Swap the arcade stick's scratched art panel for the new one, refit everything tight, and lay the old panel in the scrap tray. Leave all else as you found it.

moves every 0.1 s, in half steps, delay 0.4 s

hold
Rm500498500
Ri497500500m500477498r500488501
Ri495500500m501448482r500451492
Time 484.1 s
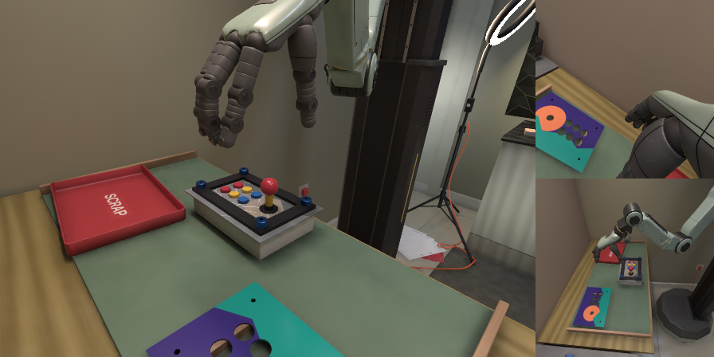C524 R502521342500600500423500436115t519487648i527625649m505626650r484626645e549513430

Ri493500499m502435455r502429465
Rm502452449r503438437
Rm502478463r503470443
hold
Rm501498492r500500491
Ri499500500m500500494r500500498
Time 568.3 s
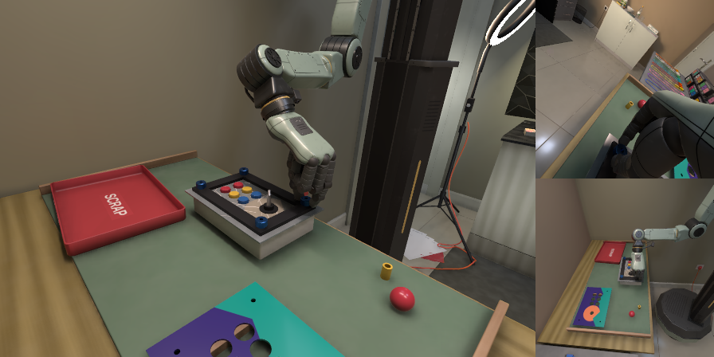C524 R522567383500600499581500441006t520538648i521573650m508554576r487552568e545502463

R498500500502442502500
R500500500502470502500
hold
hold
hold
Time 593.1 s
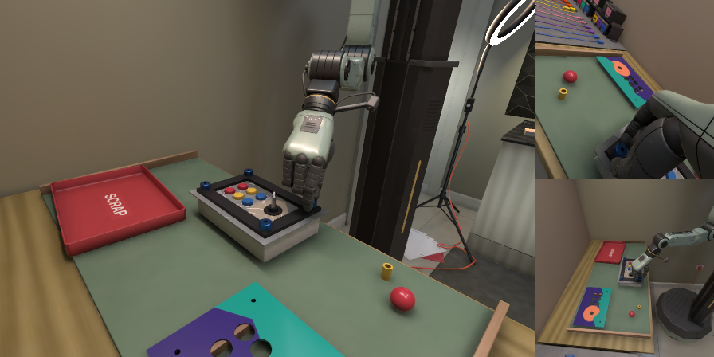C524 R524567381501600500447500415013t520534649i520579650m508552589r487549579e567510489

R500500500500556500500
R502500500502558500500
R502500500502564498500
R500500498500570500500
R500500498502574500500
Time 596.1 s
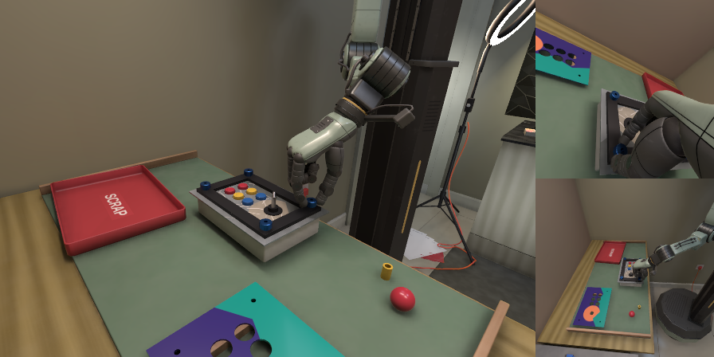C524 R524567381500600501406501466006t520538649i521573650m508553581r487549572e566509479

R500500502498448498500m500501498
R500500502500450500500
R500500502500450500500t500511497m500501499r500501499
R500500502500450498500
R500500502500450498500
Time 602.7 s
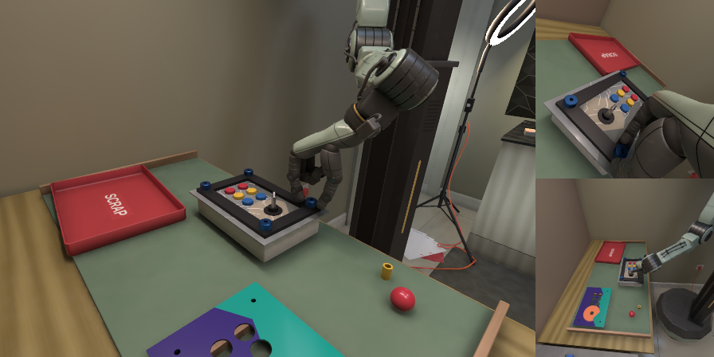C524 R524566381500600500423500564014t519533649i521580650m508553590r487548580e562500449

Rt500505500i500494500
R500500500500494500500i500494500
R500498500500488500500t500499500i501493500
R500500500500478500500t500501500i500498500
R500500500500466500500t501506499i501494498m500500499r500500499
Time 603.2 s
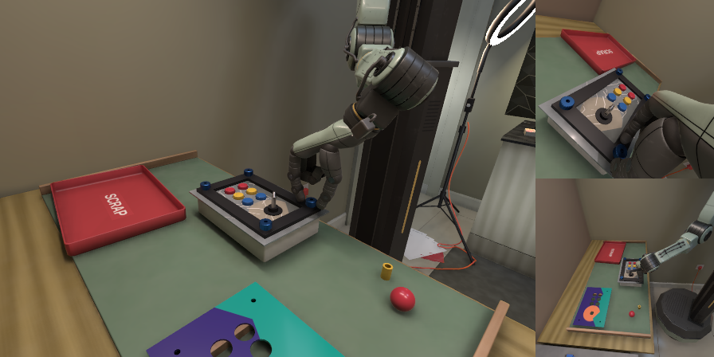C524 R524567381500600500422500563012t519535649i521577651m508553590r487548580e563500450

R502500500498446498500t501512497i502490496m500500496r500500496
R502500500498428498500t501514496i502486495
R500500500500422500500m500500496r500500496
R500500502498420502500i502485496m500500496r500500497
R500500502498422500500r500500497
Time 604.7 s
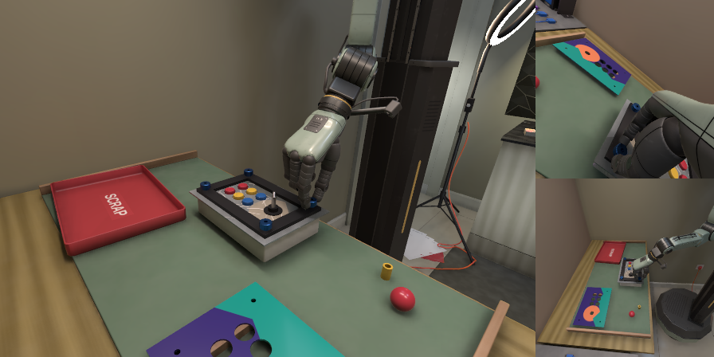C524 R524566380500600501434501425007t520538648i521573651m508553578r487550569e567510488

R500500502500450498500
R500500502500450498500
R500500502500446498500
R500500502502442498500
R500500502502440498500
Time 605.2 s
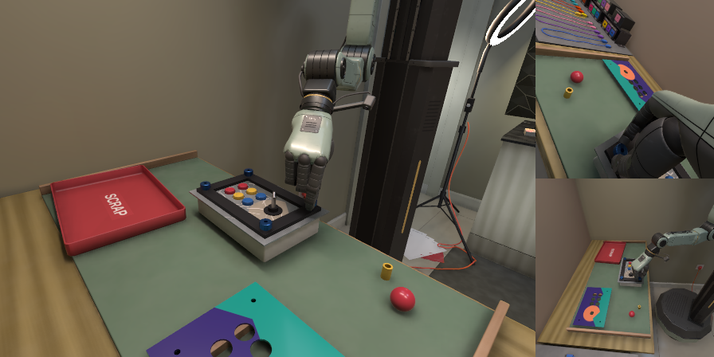C524 R524566380499600500477500403007t520538648i521573651m508554576r487552567e565510487

R500500502502438498500
R500500502502432498500
R500500502502424498500
R498500502502418498500
R498500502502414498500
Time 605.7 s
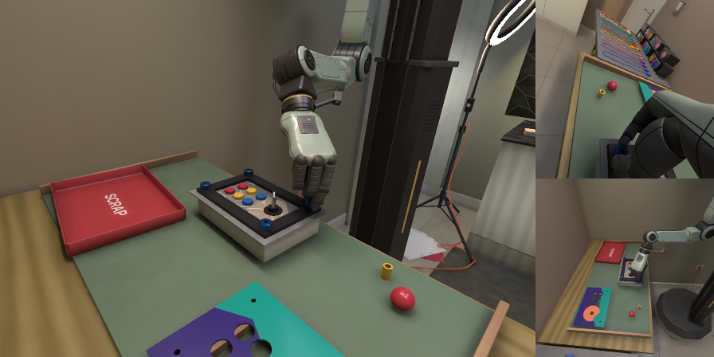C524 R524566380499600500531500405007t520538648i521573651m508554576r487552567e558508478

R498500502502412498500
R498500502502412498500
R498498500502410500500
R498498500504414500500
R498498500504426500500
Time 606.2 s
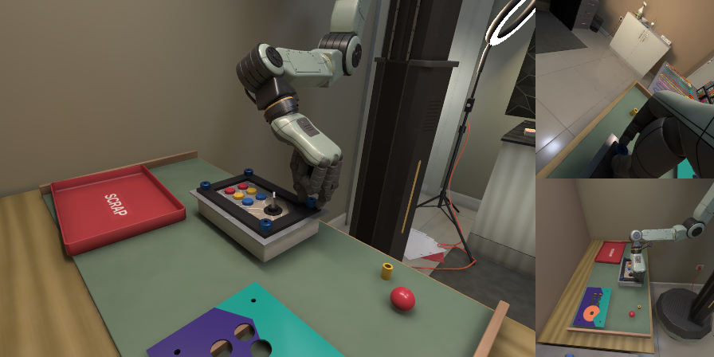C524 R524567380499600499588500453007t519538648i521573651m508554576r487552567e544500458

R498498500502444500500
R498498502502472500500
R498498502502492500500
hold
hold
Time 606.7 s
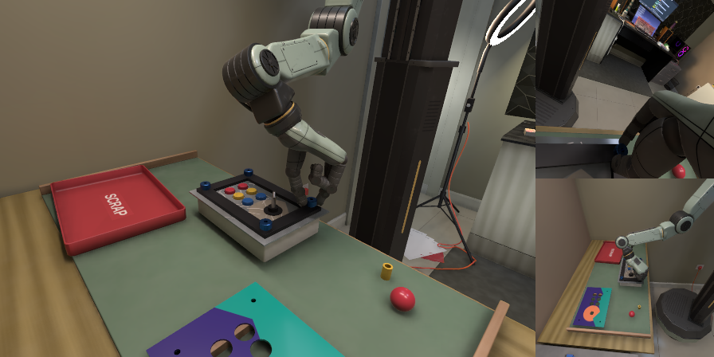C524 R524566380500600499596500528007t519538648i521573651m508554576r487552567e537488439

R500500500500502500500t500507498i501491497
R500500500500506500500t500501500i500498500
R498500500500512502500t500499500i500501500
R498500500500522500500
R500500500500542500500t500499500i500500499
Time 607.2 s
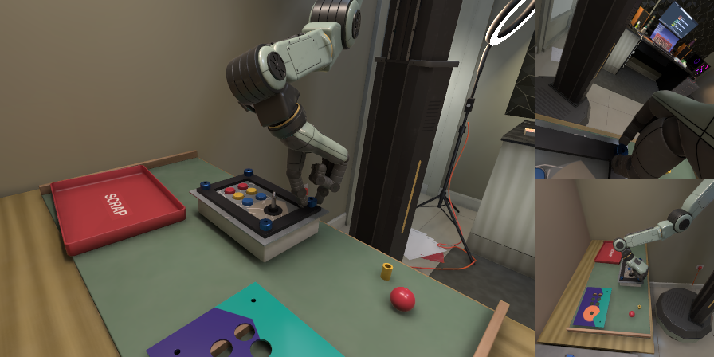C524 R524566381500600500594500535007t519538648i521573651m508554576r487552567e537488438

R500500500500560500500i500501500
R500500502500576500500t500496500i499504500
R500500502498586500500i499504500
R500500502498588500500i499504499
R500500502498588500500t501499500m500498504r500498505
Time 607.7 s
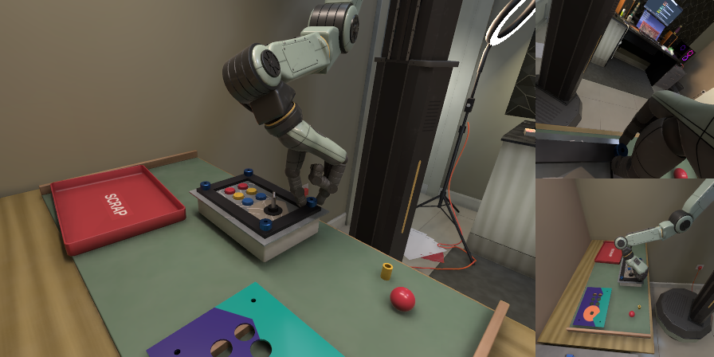C524 R524566380500600501600500503010t519536648i521576651m508554576r487552567e538493446

R502502500498586500500t501501500i500500499m500499504r500499506
R502502500500582500500i500499500m500499509r500499506
R500500500500578500500m500500505r500499507
R500502500498572502500r500499506
R500502502498564502500m500500503r500499505
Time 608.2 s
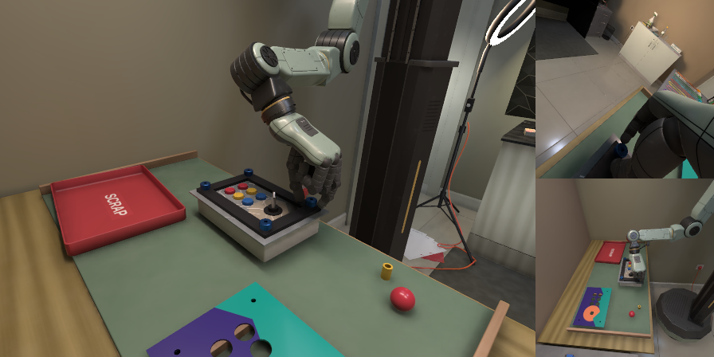C524 R524566381500600501569500428015t519533648i520581650m508553579r487550571e550505468

R502500502500560502500
R500502500500558502500r500499501
R500502498498554502500m500500503
R500500500500552502500
R502500500500552502500m500500503
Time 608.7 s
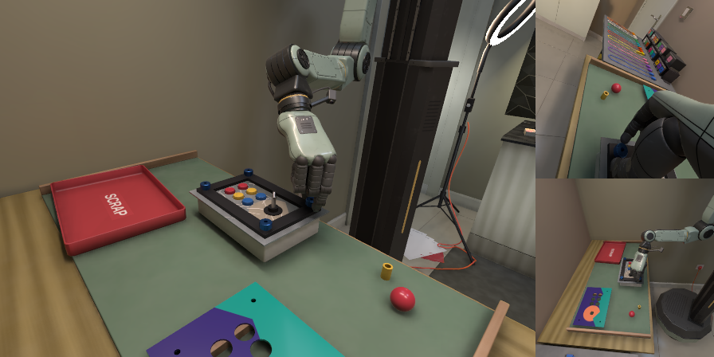C524 R524566381501600501514500401013t519534648i520580650m508552585r487549579e562509483

R502500500500550502500
R500502500500550500500
R500500500500550500500
R500500500500550500500
R500500498500550500500
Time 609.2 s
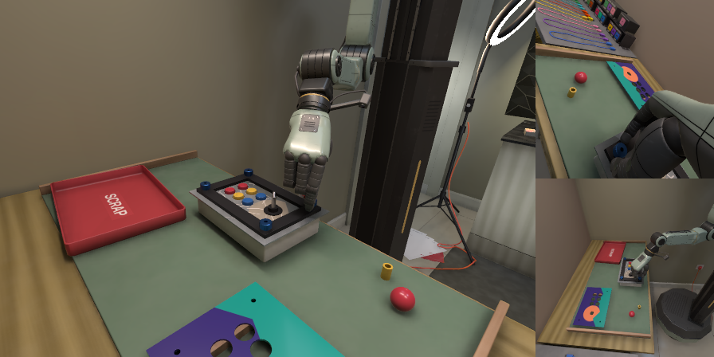C524 R524566381500600500463500407013t519534648i520580650m508552589r487548579e567510489

R500500500500554500500
R500500500500558500500
R500500500502558500500
R502500498502564500500
R502500498502572500500
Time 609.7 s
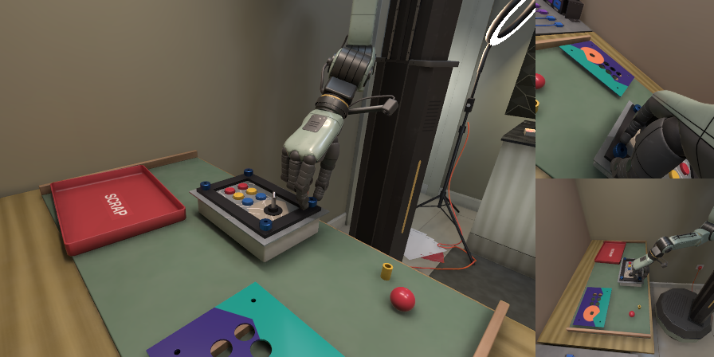C524 R524566381501600500424500435013t519534648i520580650m508552589r487548579e567510486

R500500500502576500500
R500500500502580500500
R500502498502582500500
R500500498502578498500
R500500500502570498500
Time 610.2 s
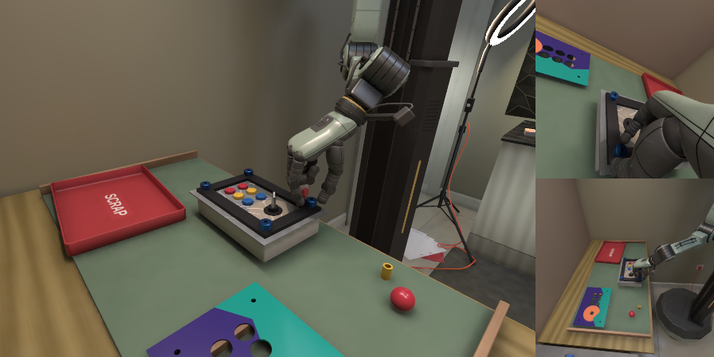C524 R524566381500600499400500501013t519534648i520580650m508552589r487548579e566507471

R500500502502548498500
R500500502502520498500
hold
R500498500
Rt500499500i500499500
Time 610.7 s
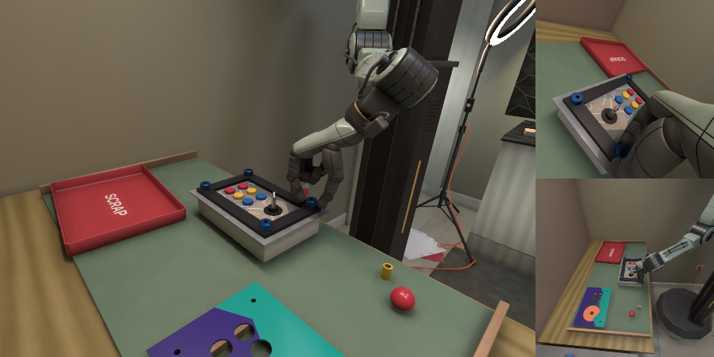C524 R524566380500600499422500562013t519534648i520580650m508552589r487548579e563500450

Rt500503500i500496500
R500502500500498500500t500504500i501494500
R500500500500494500500i501494500
R500500500500492500500t500501500i501494500
R500500502500484500500i500498500
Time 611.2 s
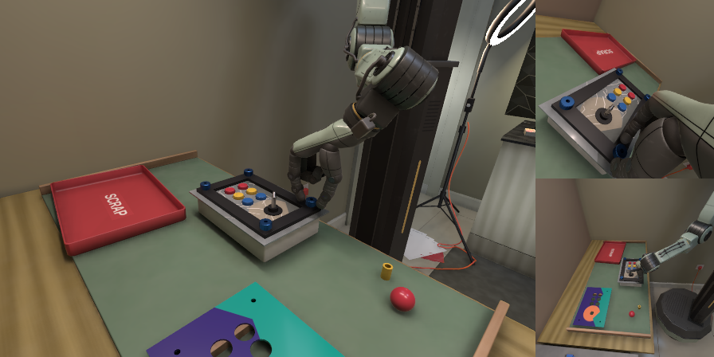C524 R524566381500600500423500564013t519534648i520579650m508552589r487548579e562500449

R500500502500472500500t501505499i501494498m500500499r500500499
R502500500500454500500t501511497i502490496m500500496r500500496
R502500500498434500500t501513497i502488496
R500500502498422500500t500512497m500500496r500500496
R500500502498420500500i502487496m500500496r500500497
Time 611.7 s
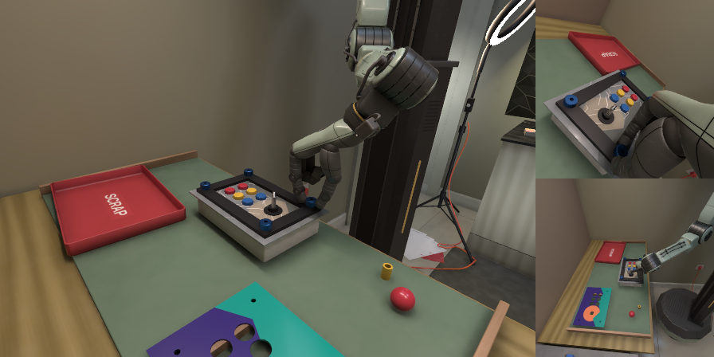C524 R524566381500600500416500555009t520535649i521574651m508552589r487548579e563502453

R500500500498420500500m500500496r500500497
R500500500498426500500m500500496r500501497
R500500502498434500500m500500496r500501497
R500500502498438500500
R500500502498440500500m500500497r500501497
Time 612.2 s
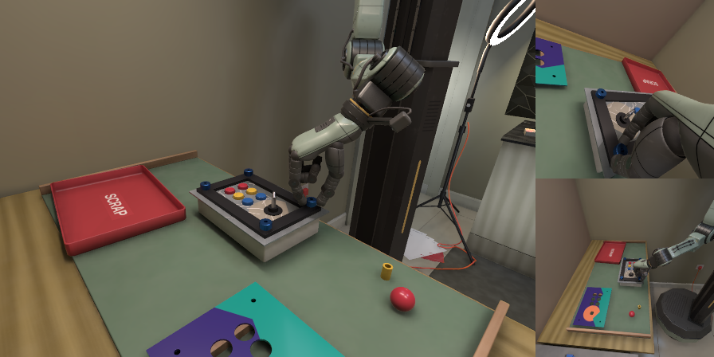C524 R524566380501600501401501484006t521538648i522573650m508553583r487548574e566508475

R500500502498444500500
R500500502498448500500m500501497r500501498
R500500502500448500500r500501498
R500500502500448500500
R500500502500450498500
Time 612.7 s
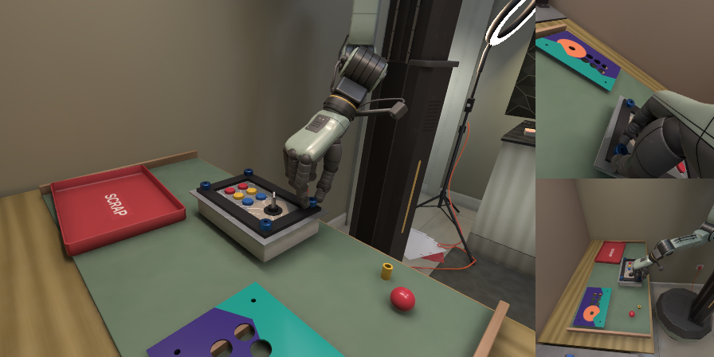C524 R524566380500600501427500431006t521538648i522573650m508553578r487550569e567510487

R500500502500450498500
R500500502500450498500
R500500502500450498500
R500500502500448498500
R498500502500444498500
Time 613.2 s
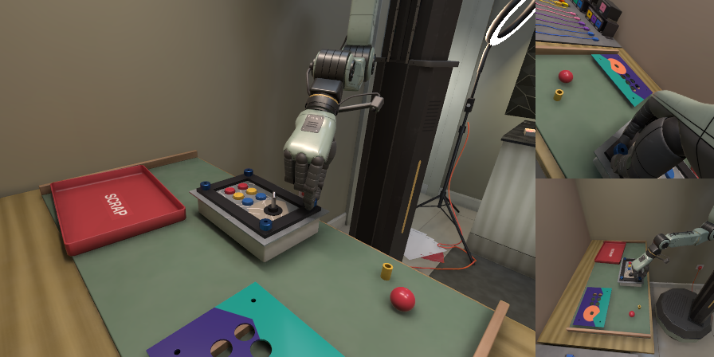C524 R524566380499600501469501405007t520538648i522573650m508554576r487551567e566510488

R498500502500440498500
R500498502500440498500
R500500502500434498500
R498500502502426498500
R498498500502422500500
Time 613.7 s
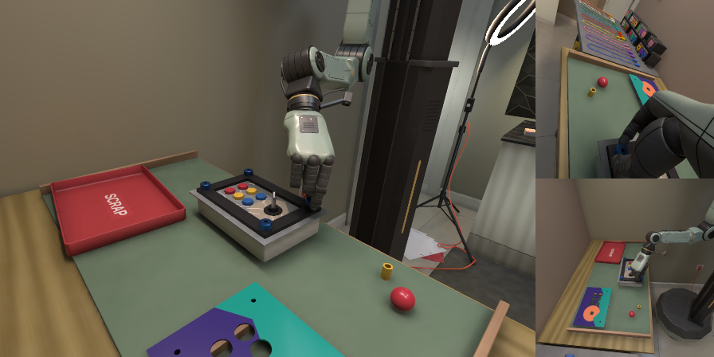C524 R524566380499600500515500401007t520538648i522573650m508554576r487551567e560509481

R498500500502416500500
R498500500502412498500
R498498500502410498500
R498498500502410498500
R498498500502412500500
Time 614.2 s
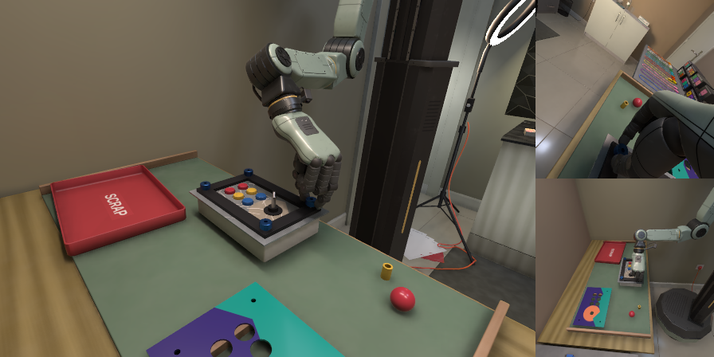C524 R524566381498600500580501440007t520538648i522573650m508554576r487551567e548504465

R500498500502422500500
R500498500502434500500
R498498500502460500500
R498498500502486500500
hold
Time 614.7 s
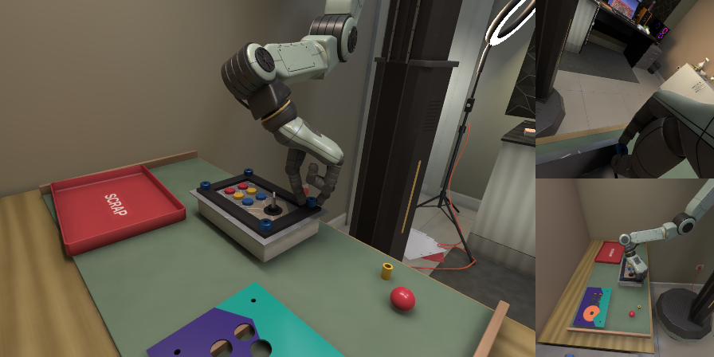C524 R524566381499600499599501511007t520538648i522573650m508554576r487551567e538491443

hold
hold
Rt500509498i501490497r500501500
R500500500500504500500t500503499i500496499
R500500500500512500500t500499500i500501500r500499500
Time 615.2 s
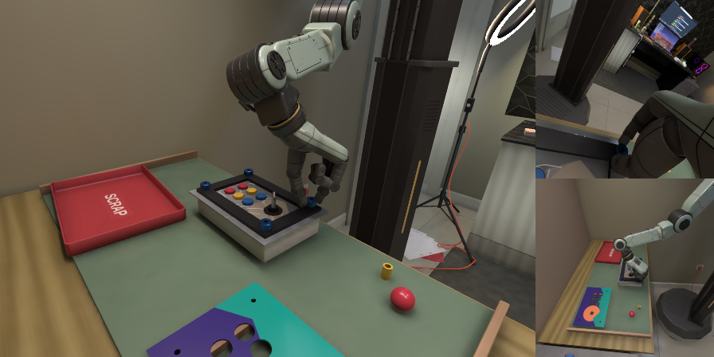C524 R524566381500600500594500535007t520538648i522573650m508554576r487551567e537488438

R500498500500524500500r500499500
R500500500500542500500t500499500
R500500502500560500500t500499500i500501500
R500500502500576500500t500497500i500502500
R500500502500586500500i499503500
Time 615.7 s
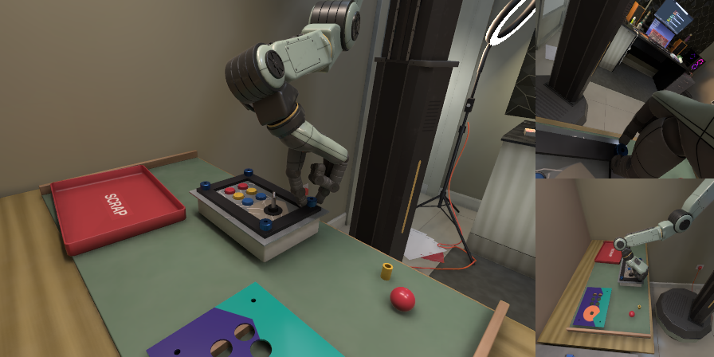C524 R524566380500600500598500521009t520537648i522575650m508554576r487551567e538489440

R500502502498588500500t500499500
R500502502498588500500m500499502r500500502
R502500500498586500500t500499500m500499507r500499506
R502500500498582500500t500499500m500500507r500498509
R500502500500578500500m500500506r500498508
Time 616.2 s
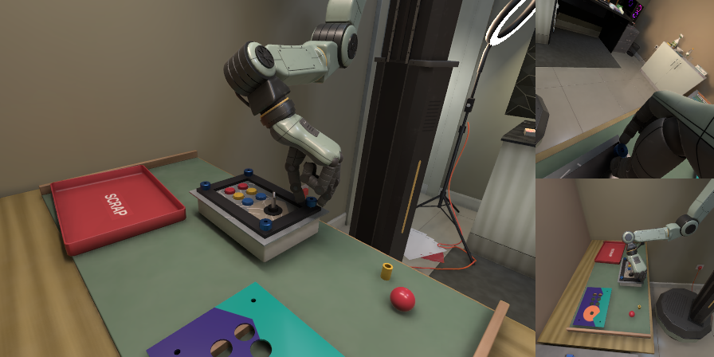C524 R524566381500600501585501447013t520534648i521578650m508554576r487551567e544501459

R500502502500570502500r500499506
R500502502498564502500m500500503r500500504
R500502500498562502500m500500503
R500500500500558502500
R502500500500554502500m500500503
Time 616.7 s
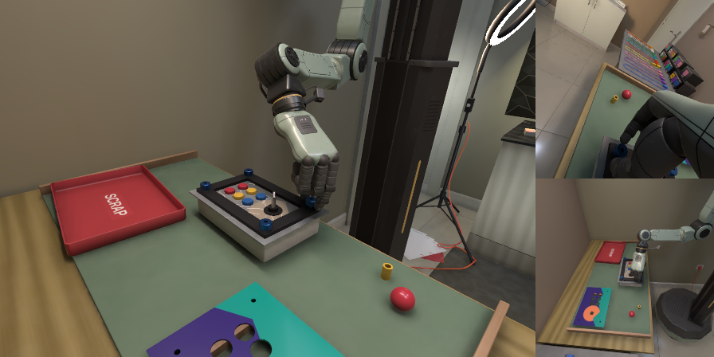C524 R524566381501600501532501405013t520534648i521579650m508553583r487548577e558508478

R500502500500552502500
R500502500500552502500m499500503
R500500500500550502500
R502500500500550500500
R502500500500550500500
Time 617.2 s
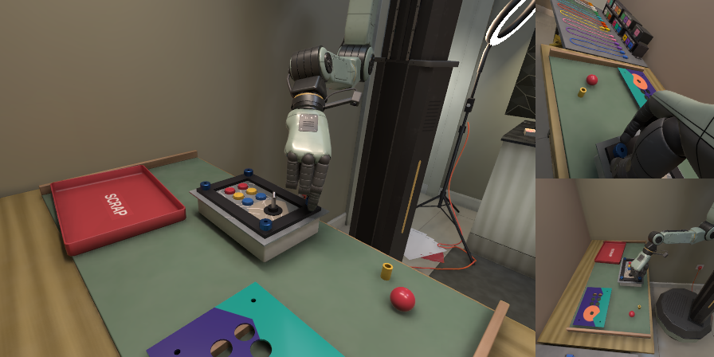C524 R524566381500600501477501403013t520533648i521579650m508552588r487549579e565510487

R500500500500550502500
R500500500500550500500
R500500498500554500500
R500500498500558500500
R500502500500558500500
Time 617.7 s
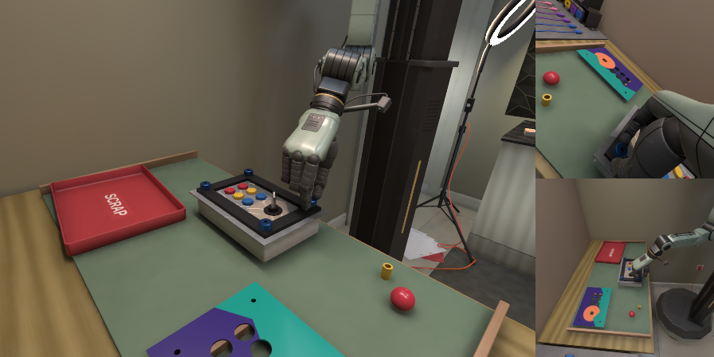C524 R524566381500600500434500425013t520533648i521579650m507552589r487549580e567510488

R500502500502564500500
R500500500502572500500
R502500498502576500500
R500500498502580500500
R500500498502584498500
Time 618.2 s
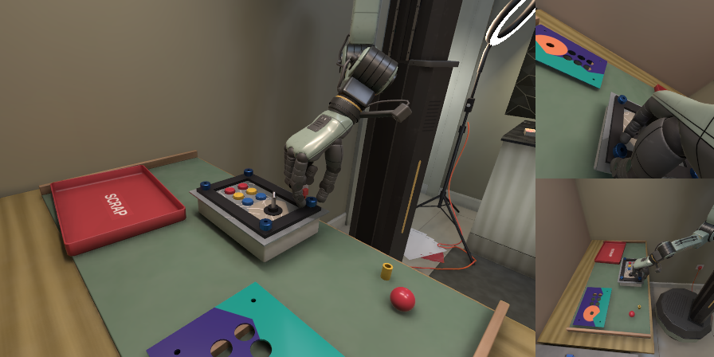C524 R524566381500600500404500472013t520533648i521579650m507552589r487549580e566509479

R500500500502578498500
R500498500502570500500
R500498500502548498500
R500500500502520498500
R500500502
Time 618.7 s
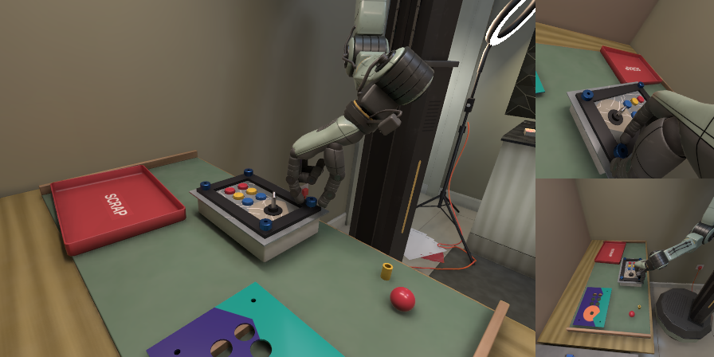C524 R524566381500600499414500551013t520533648i521579650m507552589r487549580e564503456

hold
Ri500498499
Rt500503500i500495500
R500502500500496500500t500504500i500495500
R500502500500494500500t500504500i500496500
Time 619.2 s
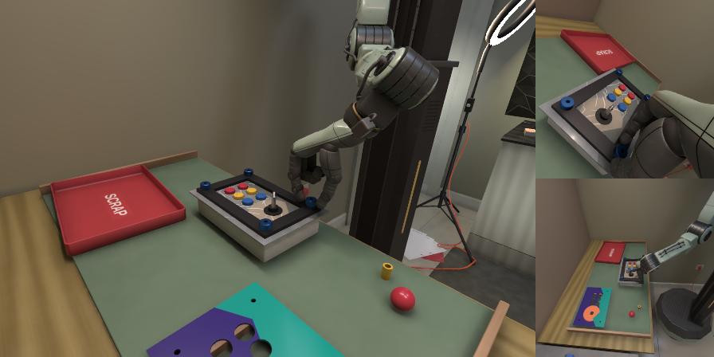C524 R524566381500600500423500564013t520533648i521579650m507552589r487549580e562500449

R500500500500492500500t500499500i501494500
R500498500500484500500t500502499i500496499
R500500500500472500500t500506499i501493498m500500498r500500498
R502502500500454500500t501510498i502490497m501500496r500500496
R502500500498434500500i502490497
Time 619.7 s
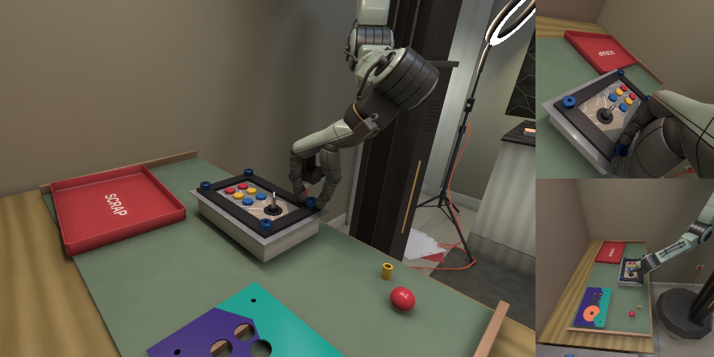C524 R524566381500600500420500561009t520536649i521574651m507552589r487549580e563500450

R500500502498422500500t501509498i502489497m500500496r500500496
R500500502500420500500t500509498m500500496r500500497
R500500500500422500500m500500496r500500497
R500500500498428500500m500500496r500501497
R500500502498434500500
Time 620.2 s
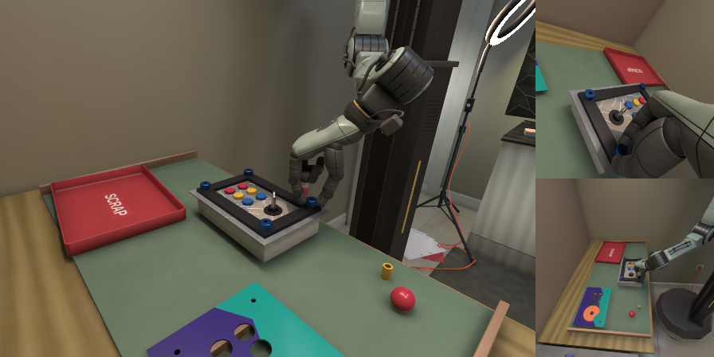C524 R524566381500600500401500514006t520537648i522573650m508553585r487549575e565506466

R500500502498438500500m500500496r500501497
R500500502498440498500
R500500500498444498500m500500497r500501497
R500502500498448500500m500501498
R500502502498450500500
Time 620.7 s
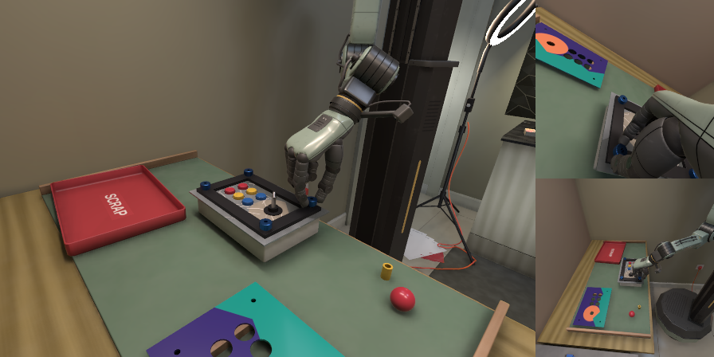C524 R524566381500600501414500448006t520538649i522573650m508553580r487550571e566510484

R500500502500450498500m500501499r500501499
R500500502500450498500
R500500502500450498500
R500502502500450498500
R500502502500450498500
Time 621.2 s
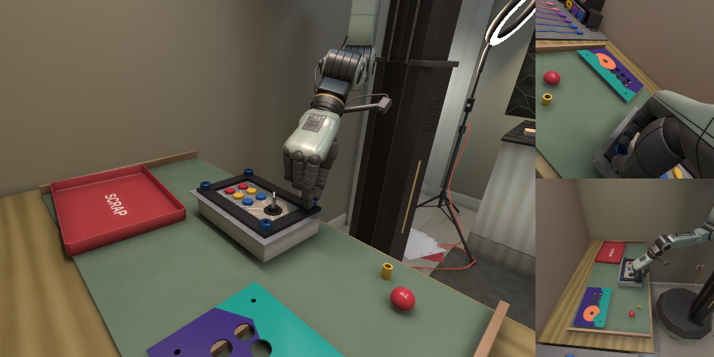C524 R524566381500600500451500413007t520538649i522573651m508554576r487551568e567510489

R500500502500448500500
R500500500500444500500
R500500502502442498500
R498500502502440498500
R498500500502434498500
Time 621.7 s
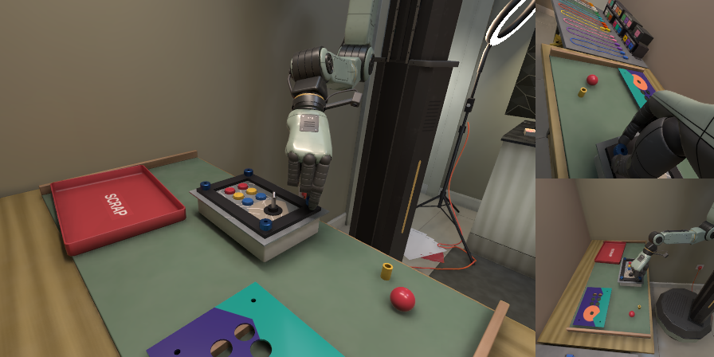C524 R524566381499600500498500400007t519538649i522573651m508554576r487551568e564510485

R500500500502428498500
R500500502502422498500
R498498502502416500500
R498498500502412500500
R500498500502412498500t502509498
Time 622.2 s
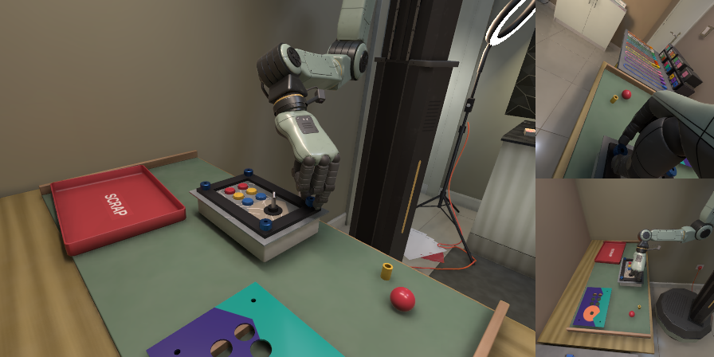C524 R524566381499600500563500422007t519538649i522573651m508554576r487551568e553507472

R498496500502412498500
R498494500502412500500
R500494500504420502500
R500494500504434502500
R500494502502460500500
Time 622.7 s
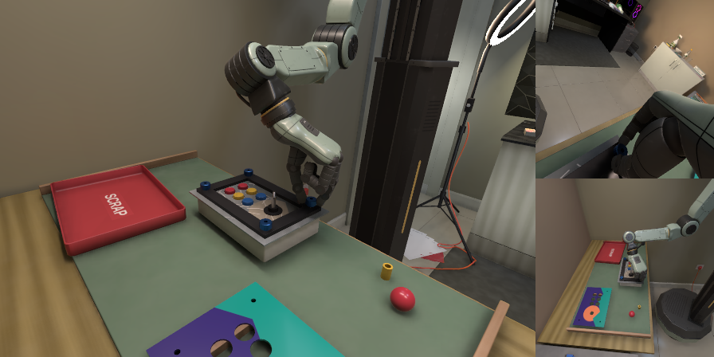C524 R524566381500600499599500486007t520538649i522573651m508554576r487551568e540496451

R500492502
R500492502t501508498i501491497
R500492500t501504499i500494498
R500496500t501503499i500495499m500500502r500500502
Rm500499503r500499503
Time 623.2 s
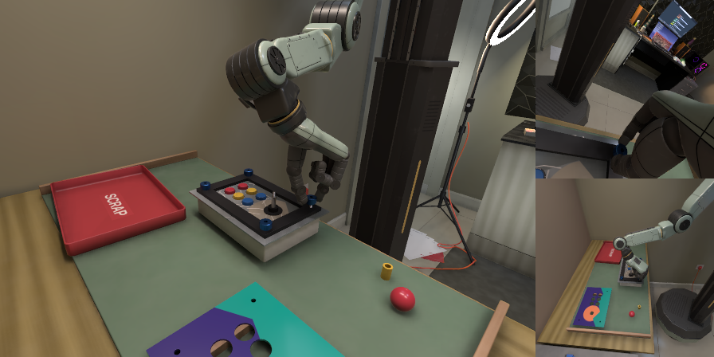C524 R524565381500600499594500535007t520538649i522573651m508554576r487551568e538488439

R500500500t500505499m500499503
Rm500499503r500499502
R500498500
R500494500500506500500
R500490500500516500500
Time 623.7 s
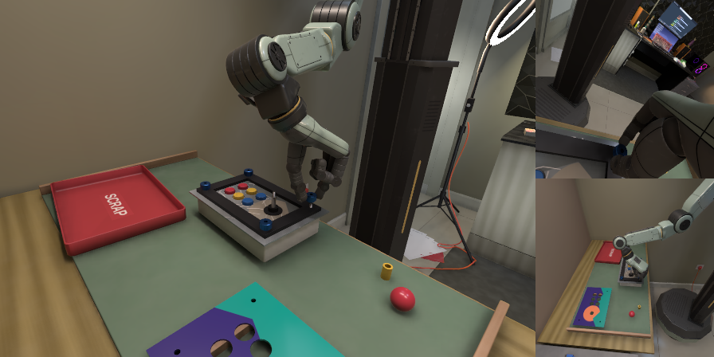C524 R524564381500600500594500535008t520536649i521573651m508553579r487551570e538488439

R504490498500524500500
R506490494500530500500
R515492479500546500500
R527494465500566500500
R533494461500578500500t500506498i501494498
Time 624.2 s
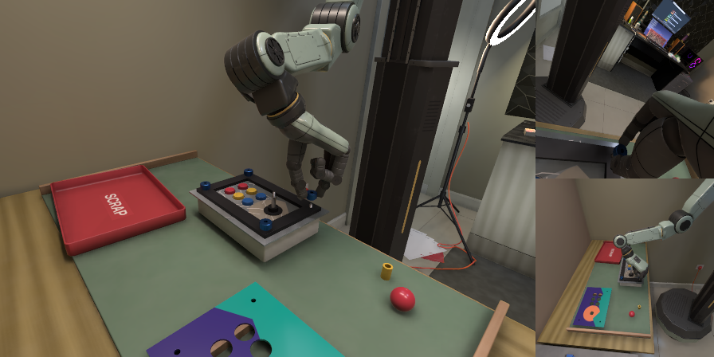C524 R524562380500600500597500524007t520537649i521573651m508553580r487550571e538490441

R531498465498582500500t500507498i501493498m500501499
R527504467498584500500t500508498i501492498m500501498r500501498
R523510473498582500500i501491497m500501497
R519516477498582500500t501509498i502490497m500500497r500501497
R515520481496576500500t501510498
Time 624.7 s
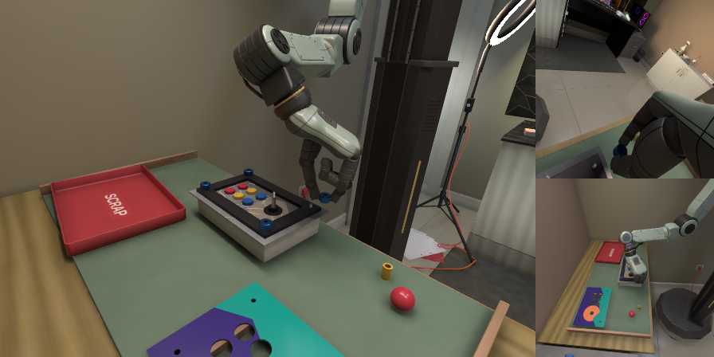C524 R531560372499600501593501463007t520537649i521573650m508553580r487550571e544498452

R511522486496568500500t501511497m500500498
R510524490498564502500
R508524492498562502500
R506524494498556502500
R504522496498552502500
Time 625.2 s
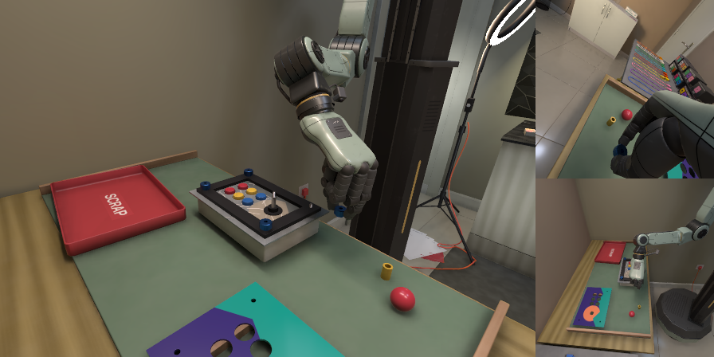C524 R536565366501600501543501410007t520537649i522572650m508554577r487551568e556506468

R502522496500550502500
R502522496500550502500
R502524498498548502500
R502526500498546502500
R502524500500546500500
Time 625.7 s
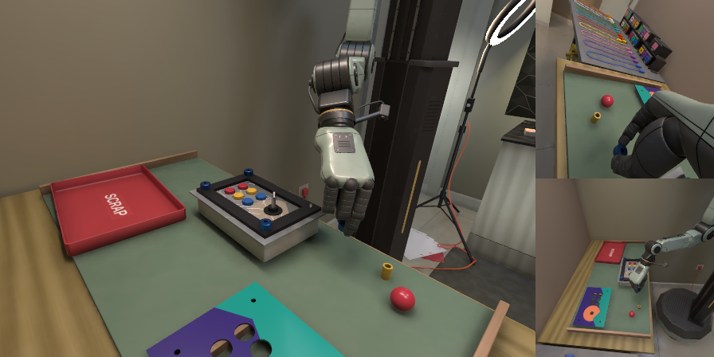C524 R537571364501600501485501401007t520537648i522573650m508554576r487551568e563508475

R502524498500548500500
R502528498500548502500
R500528500500544502500
R500522500500534500500
R500514500500524500500
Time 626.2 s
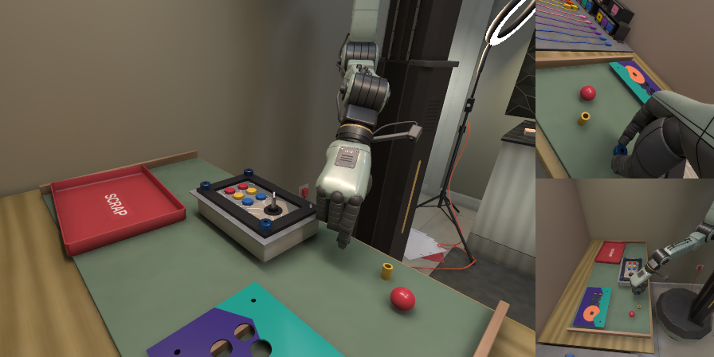C524 R537578364501600500447500415007t520537648i522573650m508554576r487551568e565508475

Rt501508498i501492498
R500502500t500505499i500495499
Rt500504499m500500502r500500501
Ri500496499m500500503r500499502
Rt500503499i500497499m500500502
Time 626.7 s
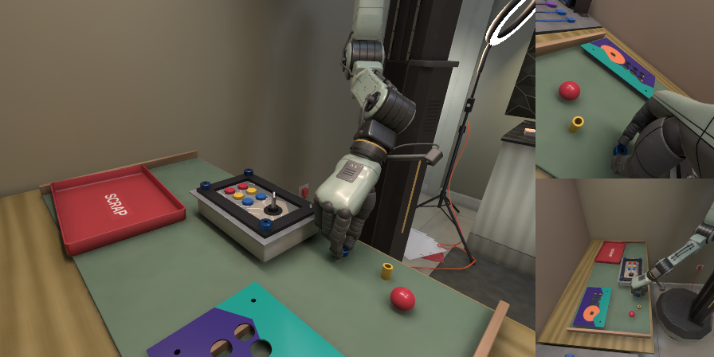C524 R537583363500600500425500433007t520537648i522573650m508554576r487551568e566507471

Rt500501500i500499500m500500499r500500499
Rt501500500i500501500m500500498
Rt500499500m500500498
Ri500502500
Rt500499500i500502500
